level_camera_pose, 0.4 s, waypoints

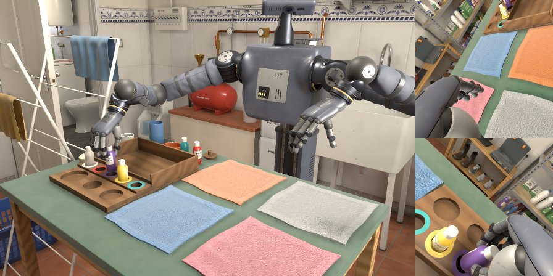R -317 410 1068, 0 100 0, -54 0 -84, 25, tips 15 27 124, 21 67 126, 4 67 126, -13 61 121, -27 63 109. L 279 315 884, 0 100 0, 98 0 17, 96, tips 15 12 123, 21 -106 124, 4 -106 125, -13 -107 122, -28 -104 102. Base. Camera 507, 0 32 95, 100 1 0
R421603517500600500446500416025t500500500i500500500m500500500r500500500l500500500 L570579471500600500598500517096t500500500i500500500m500500500r500500500l500500500 B500500500

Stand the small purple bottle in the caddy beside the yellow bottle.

R421604517500600500446500416010t501514496i499491497m500495498
